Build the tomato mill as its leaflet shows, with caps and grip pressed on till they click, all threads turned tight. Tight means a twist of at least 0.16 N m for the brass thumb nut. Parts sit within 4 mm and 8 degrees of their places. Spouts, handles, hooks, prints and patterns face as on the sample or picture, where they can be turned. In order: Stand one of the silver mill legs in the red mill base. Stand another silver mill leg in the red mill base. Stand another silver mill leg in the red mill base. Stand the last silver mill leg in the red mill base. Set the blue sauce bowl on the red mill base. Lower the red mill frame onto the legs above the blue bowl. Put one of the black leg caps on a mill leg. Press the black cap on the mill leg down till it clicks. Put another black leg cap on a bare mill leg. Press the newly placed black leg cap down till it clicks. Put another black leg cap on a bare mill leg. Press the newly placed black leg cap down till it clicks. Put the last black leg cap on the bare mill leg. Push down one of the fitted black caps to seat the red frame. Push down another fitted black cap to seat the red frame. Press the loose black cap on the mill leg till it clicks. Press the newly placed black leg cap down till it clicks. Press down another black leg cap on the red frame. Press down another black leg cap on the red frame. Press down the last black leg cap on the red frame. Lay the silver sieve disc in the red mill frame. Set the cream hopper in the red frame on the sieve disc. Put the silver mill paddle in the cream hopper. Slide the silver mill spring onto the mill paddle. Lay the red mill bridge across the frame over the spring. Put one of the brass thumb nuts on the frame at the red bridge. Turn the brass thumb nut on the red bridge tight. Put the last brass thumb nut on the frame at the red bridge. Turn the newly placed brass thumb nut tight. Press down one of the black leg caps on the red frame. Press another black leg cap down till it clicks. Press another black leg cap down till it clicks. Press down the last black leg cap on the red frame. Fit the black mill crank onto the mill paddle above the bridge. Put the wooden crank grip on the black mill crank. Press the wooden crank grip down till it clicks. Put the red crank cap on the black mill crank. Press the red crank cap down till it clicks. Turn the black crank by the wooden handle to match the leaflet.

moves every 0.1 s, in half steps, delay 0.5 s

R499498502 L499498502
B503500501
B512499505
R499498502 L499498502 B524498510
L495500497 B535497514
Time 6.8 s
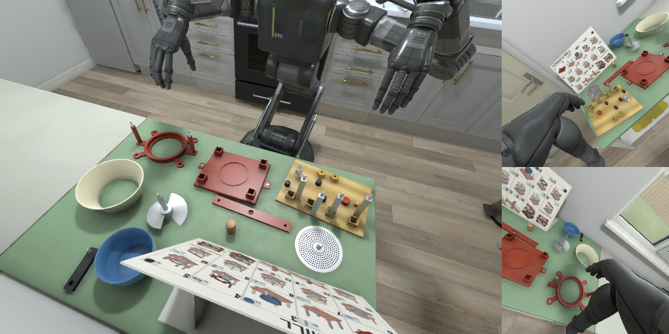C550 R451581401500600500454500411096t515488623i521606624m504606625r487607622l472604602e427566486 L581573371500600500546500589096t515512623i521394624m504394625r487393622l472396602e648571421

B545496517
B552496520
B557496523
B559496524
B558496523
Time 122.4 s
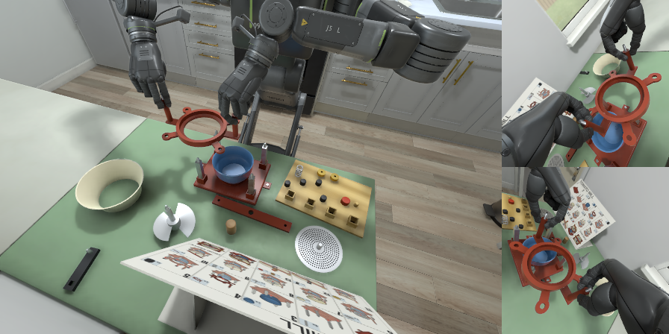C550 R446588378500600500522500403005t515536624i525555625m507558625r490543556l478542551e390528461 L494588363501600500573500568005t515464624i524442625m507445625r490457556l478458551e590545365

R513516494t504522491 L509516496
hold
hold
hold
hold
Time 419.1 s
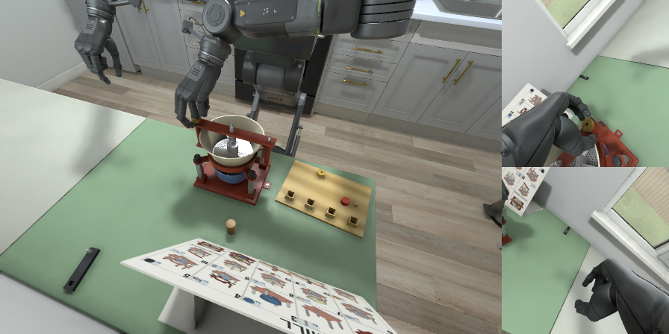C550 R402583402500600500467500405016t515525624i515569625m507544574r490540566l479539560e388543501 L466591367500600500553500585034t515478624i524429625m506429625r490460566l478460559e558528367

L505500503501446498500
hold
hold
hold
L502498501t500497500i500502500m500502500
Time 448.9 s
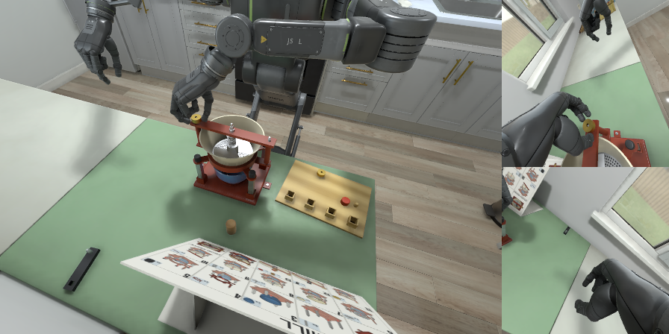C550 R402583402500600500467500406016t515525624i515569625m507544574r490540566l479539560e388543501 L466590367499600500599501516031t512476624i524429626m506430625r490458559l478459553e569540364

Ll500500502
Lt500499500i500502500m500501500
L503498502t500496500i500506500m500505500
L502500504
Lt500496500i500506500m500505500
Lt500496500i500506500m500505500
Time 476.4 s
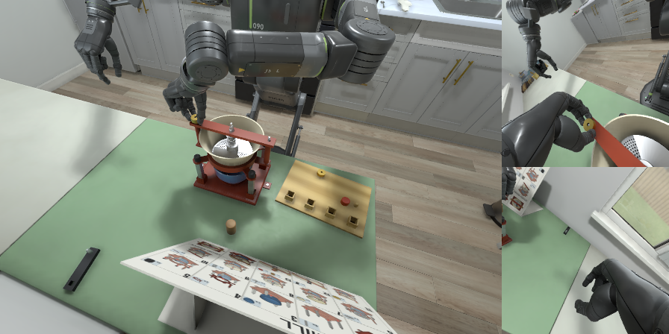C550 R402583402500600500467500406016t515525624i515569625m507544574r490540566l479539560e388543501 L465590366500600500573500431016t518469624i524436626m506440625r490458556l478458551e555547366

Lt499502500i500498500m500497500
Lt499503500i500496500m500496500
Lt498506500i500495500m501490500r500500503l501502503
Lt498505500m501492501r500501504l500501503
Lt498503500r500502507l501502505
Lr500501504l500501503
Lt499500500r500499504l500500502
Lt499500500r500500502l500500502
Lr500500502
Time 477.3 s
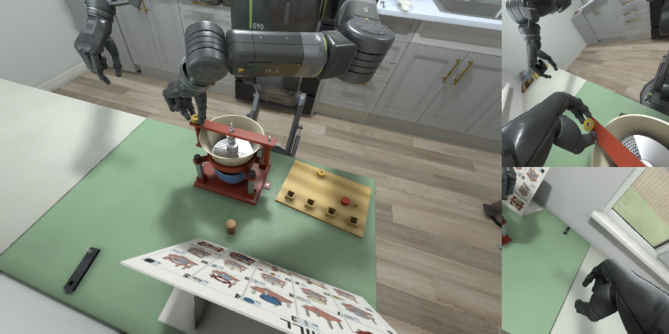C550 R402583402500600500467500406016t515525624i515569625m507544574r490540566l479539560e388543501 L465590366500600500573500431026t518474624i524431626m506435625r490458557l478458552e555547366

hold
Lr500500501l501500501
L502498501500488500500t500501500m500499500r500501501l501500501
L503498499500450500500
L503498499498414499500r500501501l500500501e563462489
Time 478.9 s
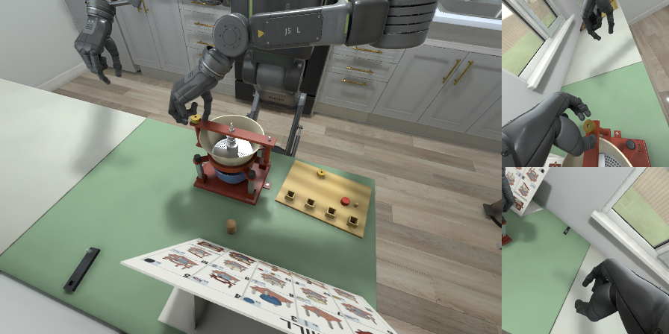C550 R402583402500600500467500406016t515525624i515569625m507544574r490540566l479539560e388543501 L466590366501600500597499525035t515478624i524429626m506428626r490460566l478460559e567530365

L503498502499376497500
L503496502499380497500
L503498502501400498500
L505500503501442498500
L505500503501478498500
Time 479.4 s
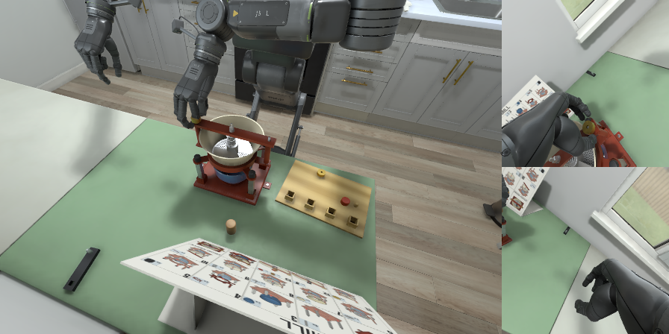C550 R402584402500600500467500406016t515525624i515569625m507544574r490540566l479539560e388543501 L465590366499600501540500592035t515478624i524429626m506428626r490460566l478460559e552532367

hold
hold
L502498501
hold
hold
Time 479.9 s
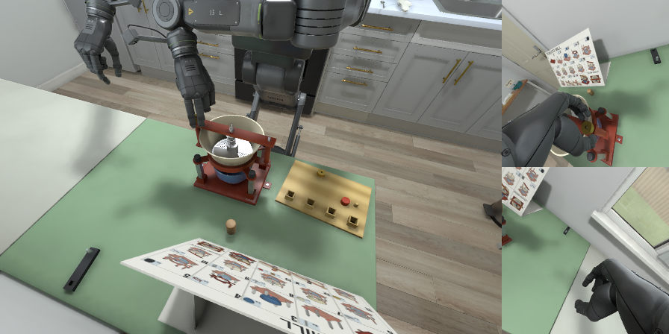C550 R402584402500600500467500406016t515525624i515569625m507544574r490540566l479539560e388543500 L465590366500600500457500590035t515478624i524429626m506428626r490460566l478460559e532536375

L500498500
hold
hold
hold
L504500505t500495500i500507500m500506500
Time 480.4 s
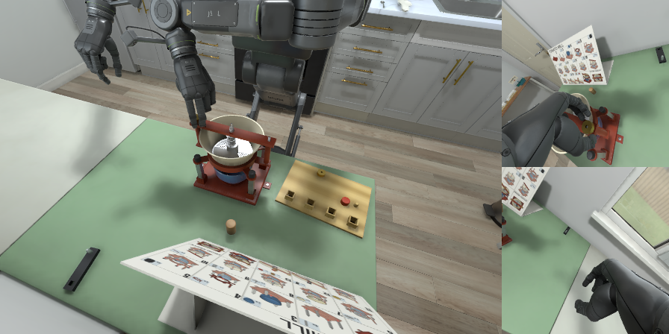C550 R402583402500600500467500406016t515525624i515569625m507544574r490540566l479539560e388543501 L465590366500600500456500590035t515478624i524429626m506428626r490460566l478460559e532536376

L508500507t500490500
Lt500490500i500507500m500506500
Lt500496500i499505499m500506499
Lt500500499i499502499m500501499
Lt500494498i499505499m500503499r500500499l501500499
Lt501487496i499507498m500504498r500500497l501500497
Lt501485496m500506498
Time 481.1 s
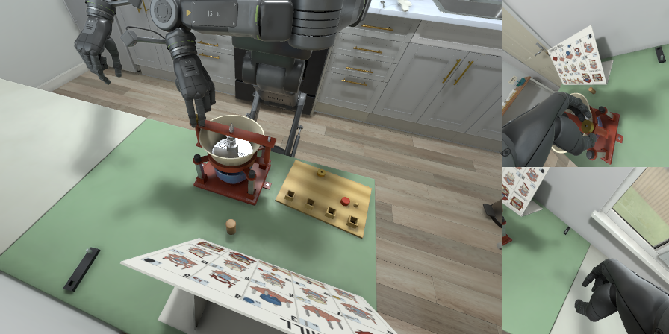C550 R402583402500600500467500406016t515525624i515569625m507544574r490540566l479539560e388543501 L465590367500600500456500590026t515474624i524434626m506432626r490460566l478460559e532536376

Lt501485496i499508498m500506498r500500497
Lr500500497l500500498
Lt501488497i499507498l500500498
L504496500t501490498i499506499m499504499r500500497l500499498
Li499506498r500499497l501499498
Ll500499498
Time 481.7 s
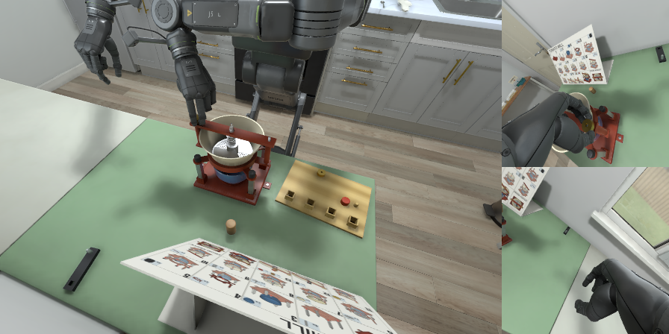C550 R402583402500600500467500406016t515525624i515569625m507544574r490540566l479539560e388543501 L466590367500600500456500590018t515470624i524437625m506437625r490460564l479460557e532536376

L503498502r500499497l500499498
hold
hold
L503498502500526500500r500499499l500499499
L503498502500552500500
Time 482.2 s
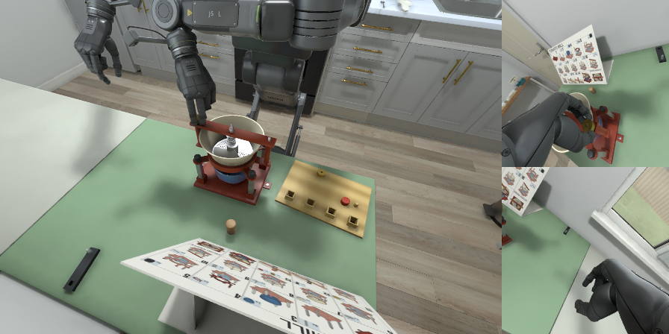C550 R402583402500600500467500406016t515525624i515569625m507544574r490540566l479539560e388543501 L466590367500600500456500590018t515471624i524437626m506437625r490460559l479459554e532536375

L504496500499566502500
L503498499499570502500t499490497r500499499
L502498501500570500500e556490477
L502498501500566500500t497489497i499507498r499498499
L502496501500544500500t496488496i499508498m501503499
Lt495487496i499509498m501505498
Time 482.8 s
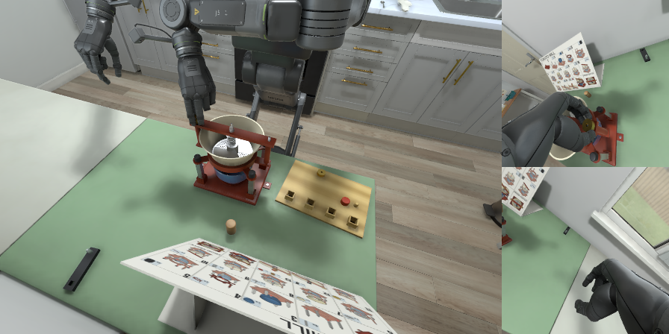C550 R402583402500600500467500406016t515525624i515569625m507544574r490540566l479539560e388543500 L466590367501600500475500597018t517470624i524436626m506438625r490459557l478458551e535536374

Li499507498
Lt495487496
hold
Lt496478492i498511497m500510496r500500501l501501500
Lt497471488i497514495m499513494
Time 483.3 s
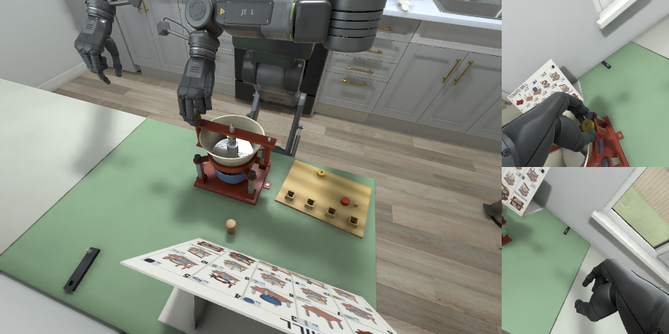C550 R402583402500600500467500406016t515525624i515569625m507544574r490540566l479539560e388543501 L466590367501600500523500597017t519469624i524438625m506438625r490457556l478458551e547534369

L503498499500508500500t497471487m499513493
L504498500500522500500t496469487i497516494m499515493r500500499
L505498499502532501500e528498491
L505496499502536501500
L505496499500530500500
L504496500499518502500t493470487
hold
L503498499500502500500
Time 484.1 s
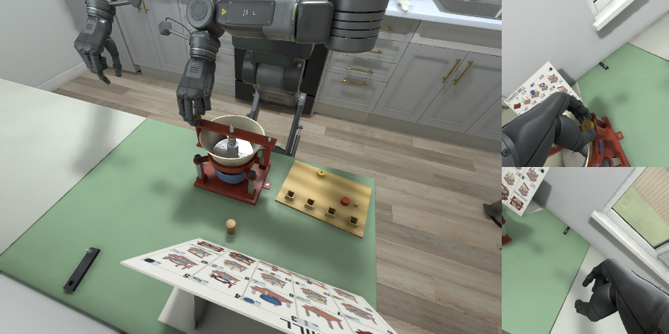C550 R402583402500600500467500406016t515525624i515569625m507544574r490540566l479539560e388543501 L466590367500600500528500596015t518468624i523439625m505438624r490457557l478458551e549534368

Lt491470487
hold
Lt496478491i499510496m501511495
Lt497492498i500503499m501504499
Lt500501500i500499500m500499500
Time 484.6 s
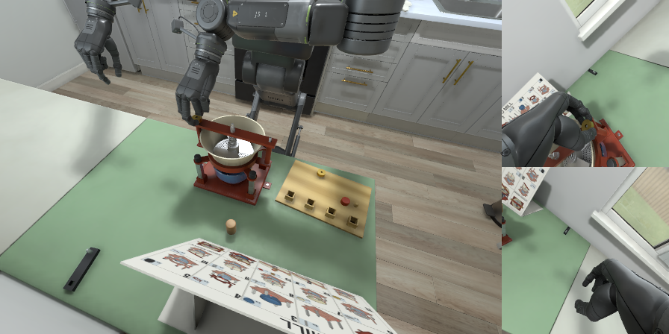C550 R402583402500600500467500405016t515525624i515569625m507544574r490540566l479539560e388543501 L466590367500600500546500589013t520468624i523440625m505439624r490457556l478459551e555534367

Lt499501500i499498500
Lt499501500i499498500m499498500
Lt499502500i499498500m500498500
Lt498505500i500494500m500494500r500501501l500501501
L504498500t495508500i500491500m501492500r500501502l501502503
Lt494508499i500493500m501494500r500502506l500502505
Lt496503500r500501504l500501504
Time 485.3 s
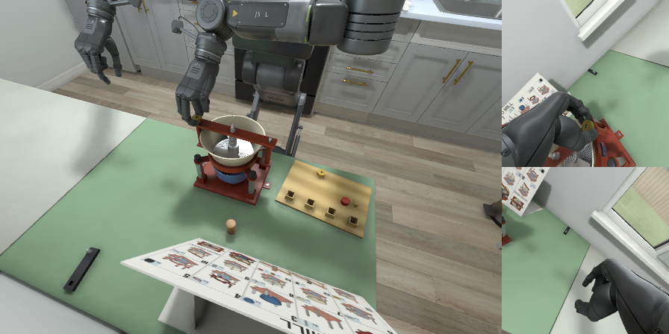C550 R402583402500600500467500406016t515525624i515569625m507544574r490540566l479539560e388543501 L466590367500600500546500589017t521470624i524439625m505437625r490457556l478459551e554534367

Lt498500500m501500500r500503504
Lr500502503l501500502
Lr500501503l501500502
Lr500500502
Lr500500502l500500502
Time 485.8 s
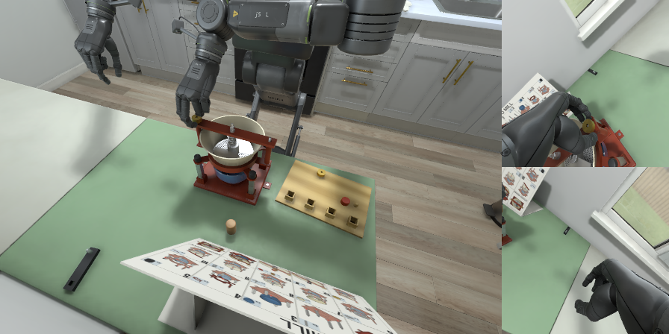C550 R402583402500600500467500406016t515525624i515569625m507544574r490540566l479539560e388543501 L466590367500600500546500589033t517478624i524430625m505430625r490458558l479460554e555534367

Lr500499502
Ll500500502
hold
Lt500495500i500505500m500504500
hold
Lt500495500i500505500m500504500
Lt500495500i500505500m500504500
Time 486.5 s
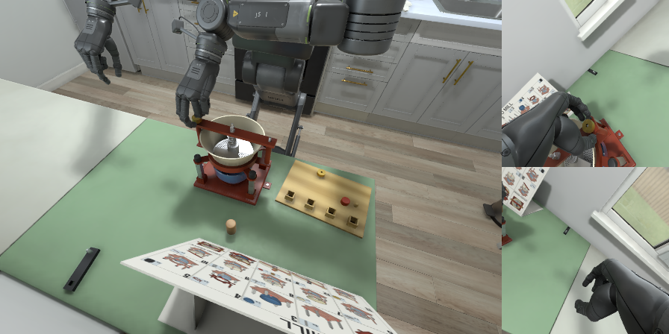C550 R402583402500600500467500406016t515525624i515569625m507544574r490540566l479539560e388543501 L466590367500600500546500589033t515478624i523429625m506430625r490460565l478461559e555534367

Lt500496500i500505500m500504500
Lt500498500i500505500m500504500
Lt500501500i500500499m500504501
Lt500498499i500502499m501500500
Lt500491498i499504499m500502499r500500499l501500499
Lt501484496i499508499m500504498r500500497l501500497
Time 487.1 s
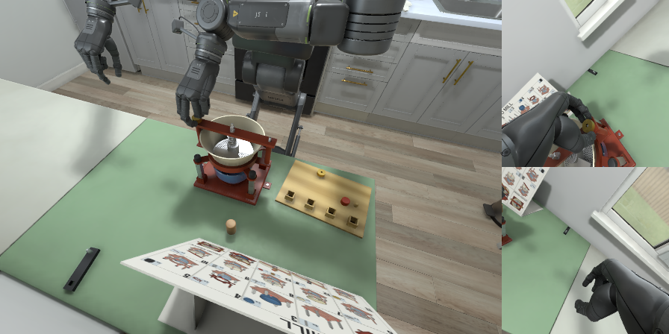C550 R402583402500600500467500406016t515525624i515569625m507544574r490540566l479539560e388543501 L466590367500600500546500589023t515472625i523435625m506434625r490460566l478461560e555534367

Lt501486497m500505498
Lm500505498r500500497
L503498499500510500500r500500497l501500497
L503498499500526500500t501487496i499508497
L503498499500540500500t501486496r500500497
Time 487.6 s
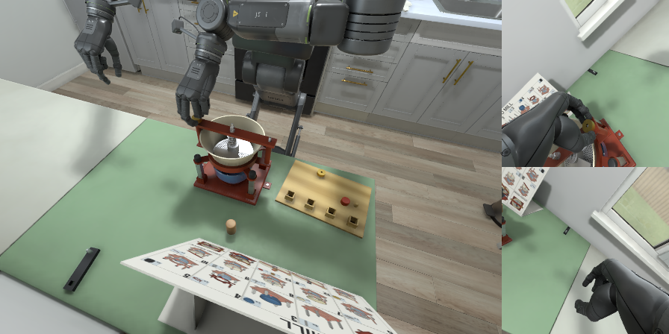C550 R402583402500600500467500406016t515525624i515569625m507544574r490540566l479539560e388543501 L466590367500600500546500589019t515471624i524437625m506437625r490460566l479461559e555534367

L503498499500546500500m500505498r500500497l500500498e535504493
L504498498499538502500t500485496l500500498
L503498499499522502500t498484495i498509498m500506498r500499497l500500498
Lt496483494i498510497m500506497l500499498
hold
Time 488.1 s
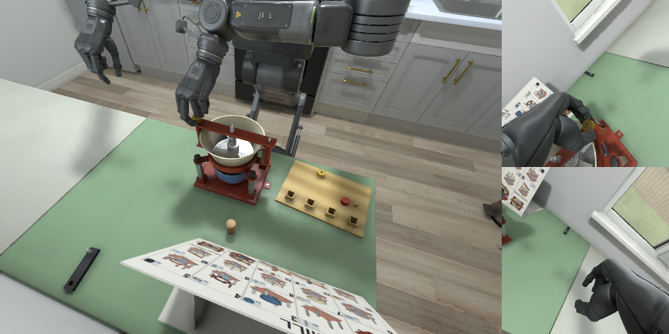C550 R402583402500600500467500406016t515525624i515569625m507544574r490540566l479539560e388543501 L466590367500600500555500583017t516470625i524438626m506438625r490460561l479461555e556534366

Lr499499499
L502498501500502500500t495479493i498512496m500507497r499498499l500499500
L502498501500510500500t497467485i497518493m500513494
L503498499500518500500t498461481i496521491m499516492l500499500
L503498499500524500500
L503496499500524500500
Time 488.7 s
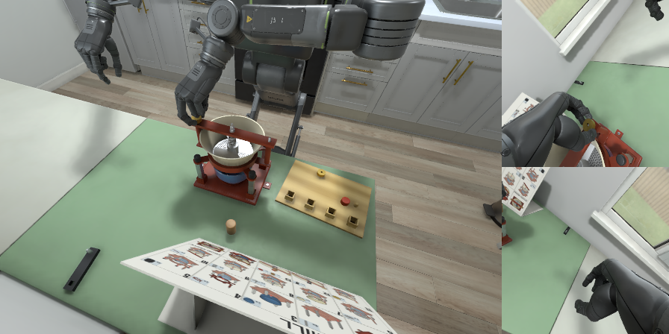C550 R402583402500600500467500406016t515525624i515569625m507544574r490540566l479539560e388543501 L467590367500600500571500570016t519469624i524438626m506439624r490459557l479460552e562535365

L502496501500526500500i497522491e514496499
L503496499502524501500
L503496499500516500500t495463481i498523490r500499499l500500499
L502498501
Lt492463481
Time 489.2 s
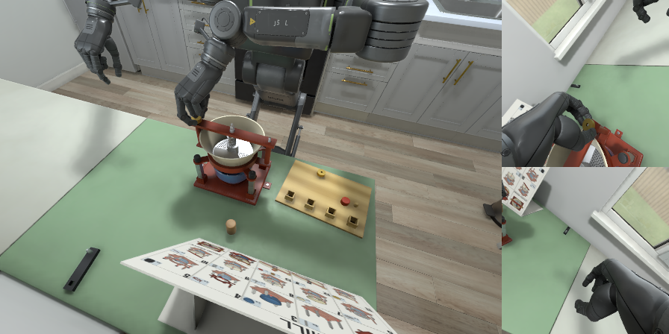C550 R402583402500600500467500406016t515525624i515569625m507544574r490540566l479539560e388543501 L467590367500600500579500562014t520468624i523437626m504440624r490458556l478458551e564536365

Li494521491
hold
Lt496481493i496511497m501507497
Lt501500500i501500500m500501500
Lt500501500i501500500m500499500
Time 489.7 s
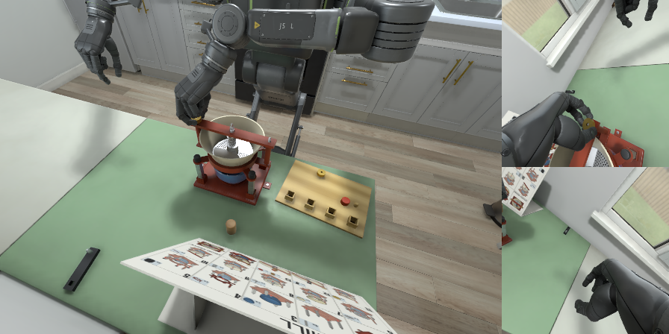C550 R402583402500600500467500406016t515525624i515569625m507544574r490540566l479539560e388543501 L467590367500600500586500552012t522467624i527438625m504441624r490457556l478458551e566536365

Lt499502500i502499500m500499500
L502498501i501499499m500498499
Lt499502499i501498499m500497499
Lt496508500i499492499m501490500r500502504l501501503
Lt494510500i498492500m502487501l500501503
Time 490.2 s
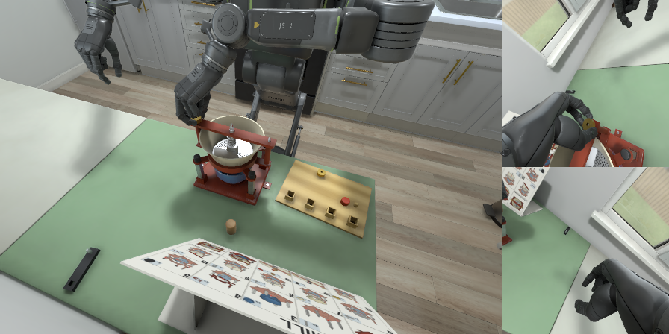C550 R402583402500600500467500406016t515525624i515569625m507544574r490540566l479539560e388543501 L467590366500600500586500551015t523469624i526437626m503441624r490457556l478458551e566536365

Lt494507500i497494500m502492501r500502507l501502506
Lt496502500m502497501l500501503
hold
Lr500500502l500500502
Lr500500502
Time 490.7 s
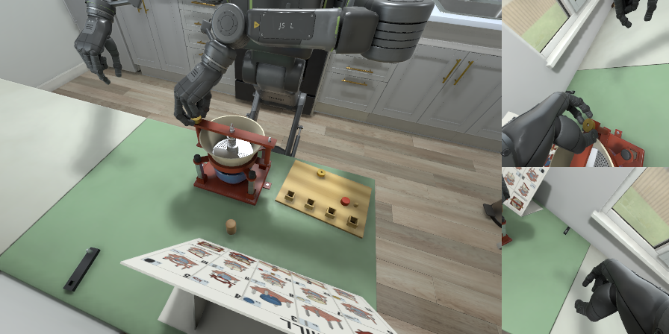C550 R402583402500600500467500406016t515525624i515569625m507544574r490540566l479539560e388543501 L466590366500600500586500551026t521474624i527432625m504434624r490458557l478459552e566536365

Lr500500502
Lr500500502l501500502
L502496501
L502484501
L502468501
L502458501
L503460502
L503474502
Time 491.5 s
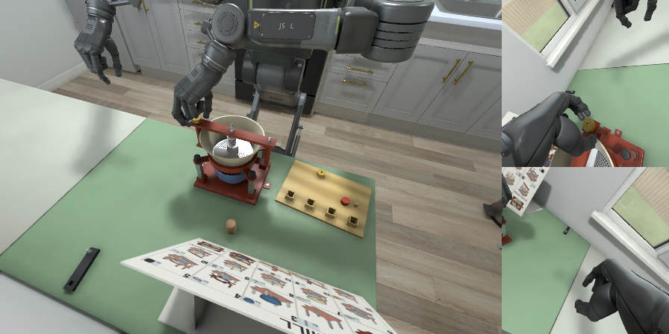C550 R402583402500600500467500406016t515525624i515569625m507544574r490540566l479539560e388543501 L466590366500600500586500551035t516478624i524428625m506428625r490459565l478461558e566536365

hold
hold
hold
L517494499
L536490498500498500500
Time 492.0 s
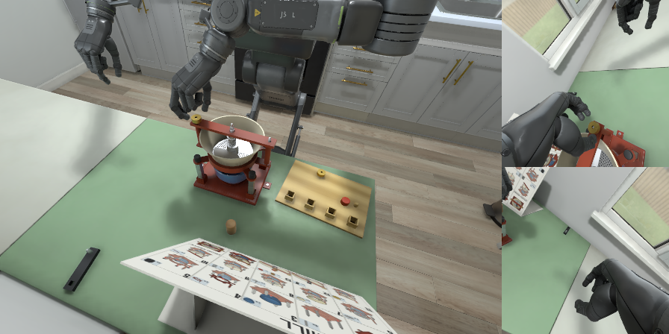C550 R402583402500600500467500406016t515525624i515569625m507544574r490540566l479539560e388543501 L466584367500600500586500551035t516478624i524428625m506428625r490459566l479461559e566533365

L566482495500494500500
L589476495502490501500e582482503
L607472492500488500500
L615472495500486500500
L618472494500486500500
L618472494500486500500
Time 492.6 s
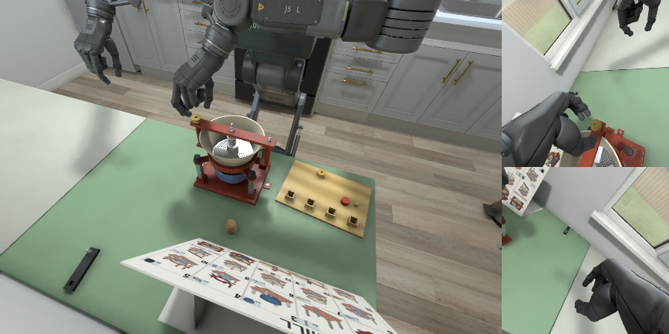C550 R402584402500600500467500406016t515525624i515569625m507544574r490540566l479539560e388543501 L469582366500600500586500551035t516478624i524428625m506428625r490459566l479461559e569532365

L617476491501488498500e609496535
L619486492501488498500e609498547
L611516494501488498500
L601552495500486500500
L587574494500486500500
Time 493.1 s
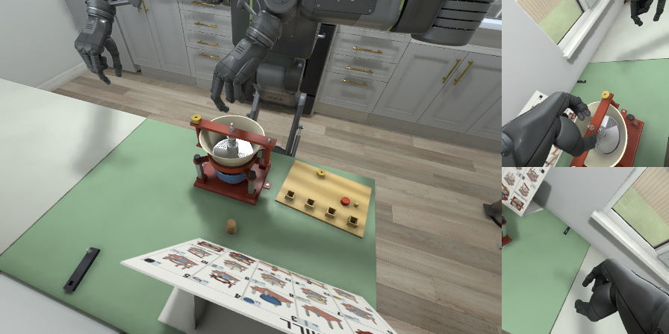C550 R402583402500600500467500405016t515525624i515569625m507544574r490540566l479539560e388542501 L493576365499600500580501560035t516478624i524428625m506428625r490459566l479461559e592529367

L581586493501486498500
L576590494501488498500
L576592494500488500500
L578594495500486500500
L578592495500486500500
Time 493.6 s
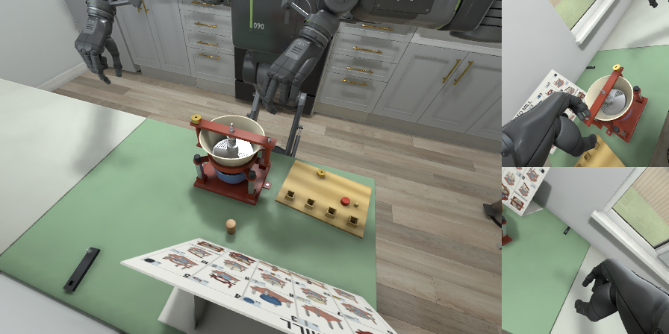C550 R402583402500600500467500406016t515525624i515569625m507544574r490540566l479539560e388543501 L520577363500600500573501568035t516478624i524428625m506428625r490459566l479461559e618532378

L578592495500486500500
L576590494500488500500
L570588496500488500500
L560582497500490500500
L542566497500492500500
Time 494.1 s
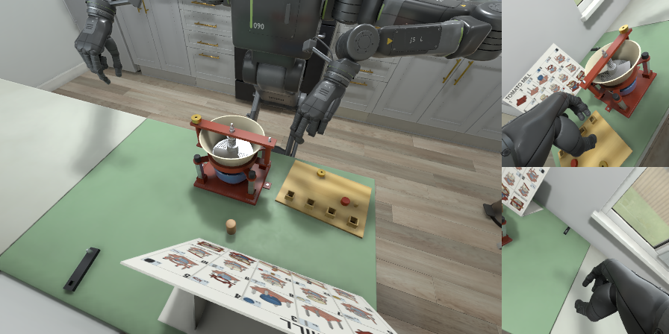C550 R402583402500600500467500406016t515525624i515569625m507544574r490540566l479539560e388543501 L539599362500600500565500576035t516478624i524428625m506428625r490459566l479461559e634543390

L523548497
L507526497
hold
hold
L500498500
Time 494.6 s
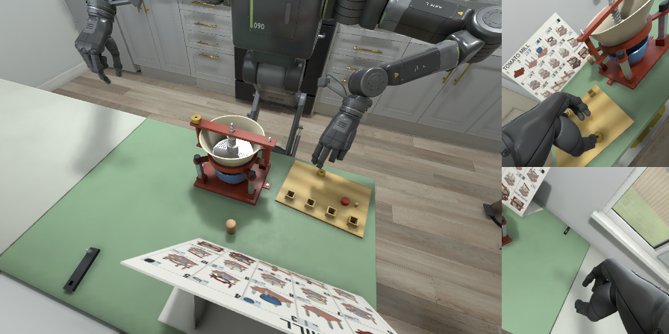C550 R402583402500600500467500406016t515525624i515569625m507544574r490540566l479539560e388543501 L556621361500600500557500582035t516478624i524428625m506428625r490459566l479461559e643549402

hold
hold
hold
L498500499e497492493
Le495492492
L498500496
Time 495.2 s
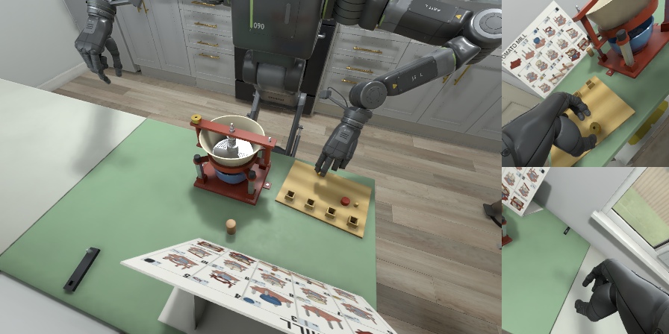C550 R402583402500600500467500406016t515525624i515569625m507544574r490540566l479539560e388543501 L559628361500600500556500583035t516478624i524428625m506428625r490459566l479461559e643550403

hold
hold
hold
L502506501
L502516501498500499500
L502526501
